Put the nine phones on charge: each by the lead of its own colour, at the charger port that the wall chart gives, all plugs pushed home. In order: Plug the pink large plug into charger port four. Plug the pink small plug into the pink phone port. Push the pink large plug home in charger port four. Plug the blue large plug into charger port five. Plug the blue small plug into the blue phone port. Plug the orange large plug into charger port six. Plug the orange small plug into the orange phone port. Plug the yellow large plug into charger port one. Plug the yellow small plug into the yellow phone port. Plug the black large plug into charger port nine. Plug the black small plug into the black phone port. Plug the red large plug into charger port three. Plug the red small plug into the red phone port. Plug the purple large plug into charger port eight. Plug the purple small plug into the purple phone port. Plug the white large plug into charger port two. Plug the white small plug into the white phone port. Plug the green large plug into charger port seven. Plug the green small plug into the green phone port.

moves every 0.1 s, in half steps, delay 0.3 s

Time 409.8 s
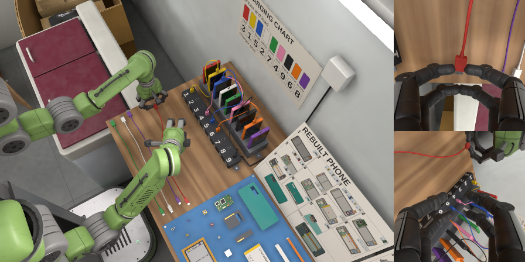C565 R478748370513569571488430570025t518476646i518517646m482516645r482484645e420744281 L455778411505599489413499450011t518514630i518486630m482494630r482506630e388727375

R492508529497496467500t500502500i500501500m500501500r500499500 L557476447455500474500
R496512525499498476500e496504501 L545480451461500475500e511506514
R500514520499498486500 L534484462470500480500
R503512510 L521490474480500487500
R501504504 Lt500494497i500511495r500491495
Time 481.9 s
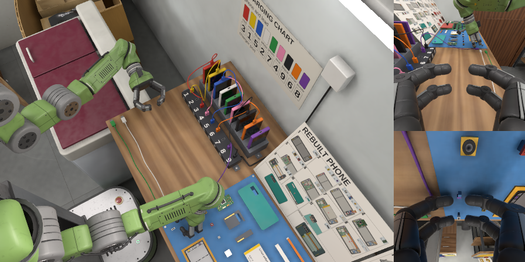C565 R481790294465591478554500416016t518484631i518516630m482516631r482484631e432724279 L456758395549528417414500449024t518520631i518480631m482480630r482519630e380729385

R499500498
hold
hold
hold
Rt501499500
R499500496
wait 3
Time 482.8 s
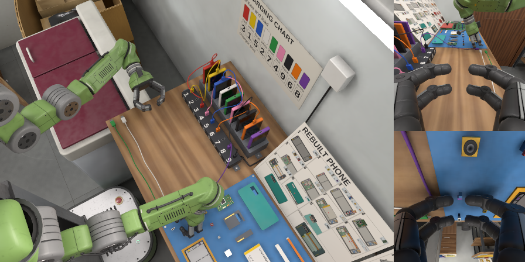C565 R481790294465591478554500416016t519484630i518516630m482516631r482484631e432725279 L456758395549528417414500449024t518520631i518480631m482480630r482519630e380729385

Rt499505500i500495500m500495500r500505500
hold
Ri500495500m500495500r500505500
Rt500499500i500499500m500499500r500501500
Rt500501499i500497498m500497498r500503498
hold
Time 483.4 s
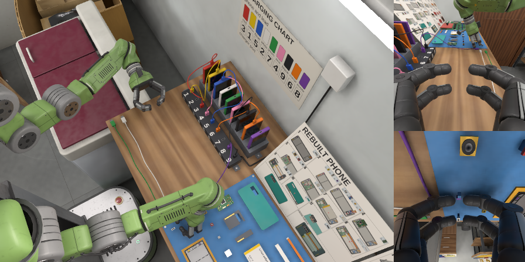C565 R481790294465591478554500416007t518488630i518512630m482512631r482488631e432725279 L456758395549528417414500449024t518520631i518480631m482480630r482519630e380729385

Ri500498499
Ri500498500m500498500r500502500
hold
Rt500501500
Rm500499500r500501500
Rt500502500i500498500m500499500r500501500
hold
